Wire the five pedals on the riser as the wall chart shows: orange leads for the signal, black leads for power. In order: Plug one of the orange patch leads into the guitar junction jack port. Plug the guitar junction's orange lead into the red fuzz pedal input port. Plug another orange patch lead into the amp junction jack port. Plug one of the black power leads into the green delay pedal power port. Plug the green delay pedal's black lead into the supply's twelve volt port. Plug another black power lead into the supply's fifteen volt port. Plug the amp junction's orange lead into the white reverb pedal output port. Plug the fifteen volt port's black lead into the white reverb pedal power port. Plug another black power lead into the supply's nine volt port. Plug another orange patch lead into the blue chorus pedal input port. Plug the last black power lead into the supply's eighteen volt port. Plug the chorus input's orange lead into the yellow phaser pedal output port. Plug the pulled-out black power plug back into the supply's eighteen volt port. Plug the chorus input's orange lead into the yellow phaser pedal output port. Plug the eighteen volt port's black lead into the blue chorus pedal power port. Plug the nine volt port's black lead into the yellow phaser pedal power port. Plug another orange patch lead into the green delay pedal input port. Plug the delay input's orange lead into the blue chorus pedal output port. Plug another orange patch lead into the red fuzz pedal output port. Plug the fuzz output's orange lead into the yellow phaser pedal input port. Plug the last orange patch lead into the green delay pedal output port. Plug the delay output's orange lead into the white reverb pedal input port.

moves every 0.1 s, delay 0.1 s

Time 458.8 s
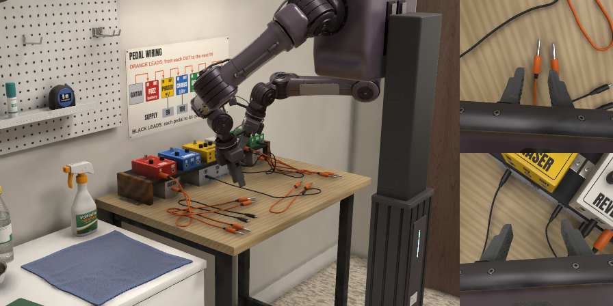C516 R511653795461592496488499599081e615594788 L507666739528595514544500410030e490574660

R550482528498467502529
R550481529498467502500e525473539
R552481529498467502500e526460547
R553481529497468502500e523453546
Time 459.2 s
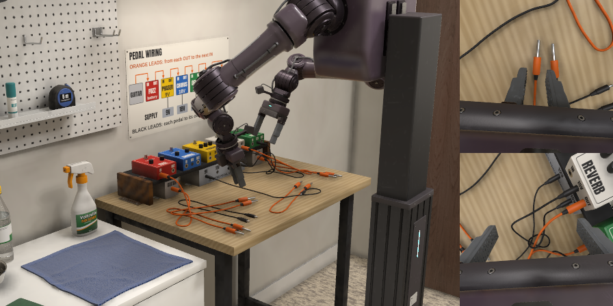C516 R533645807465590475441499581110e628582804 L507666739528595513544500410025e490574660

R551481528497469502500e517453538
R546483525497472501500e509458529
R535487519498479501500e503468519
R522491512499487500500e500480511
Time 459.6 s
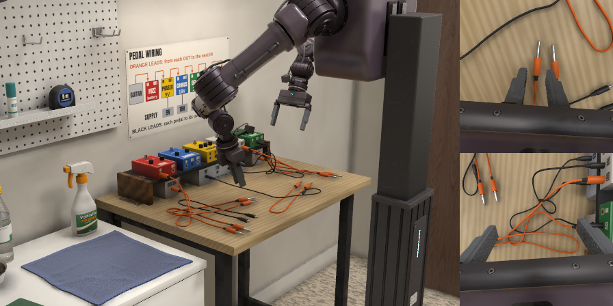C516 R552638818476588460414500551110e635564817 L507666739528595513544500410025e490574660

R511495505500494500500e497491506
hold
hold
R500499498
hold
